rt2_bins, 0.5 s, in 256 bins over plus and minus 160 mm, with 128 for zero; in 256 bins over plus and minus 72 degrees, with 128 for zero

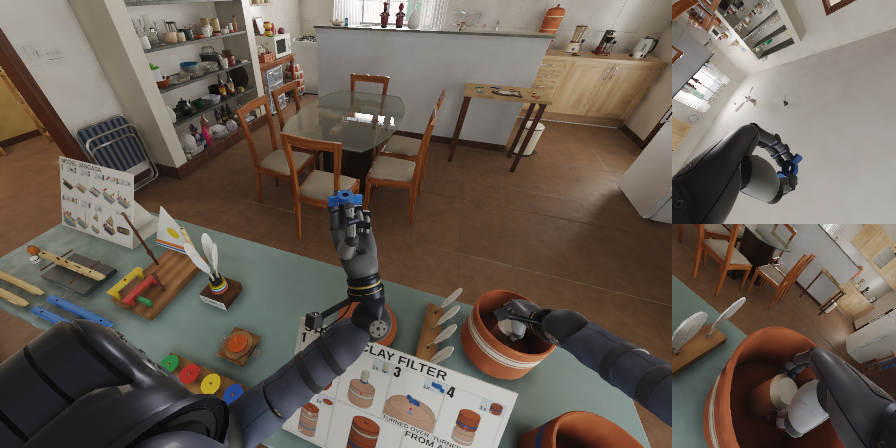R 663 -161 119, 0 -1 -100, 97 25 0, 45, tips 15 15 124, 24 76 126, 6 76 126, -10 43 56, -22 42 51. L 428 209 540, 0 0 100, -64 -77 0, 18, tips 17 -30 124, 24 -63 126, 7 -63 125, -10 -43 56, -22 -42 51. Base. Head 31 41. Camera 122 44 800, 64 39 -66, 52 -86 0

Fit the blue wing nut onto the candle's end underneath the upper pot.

0 128 128 128 128 128 128 82 128 120 128 128 138 128 128 138 128 128 128 131 128 126 130 128 128 128 128 128 128 249 129 125 128 128 128 128 128 127 128 128 128 128 128 128 128 128 128 128 128 128
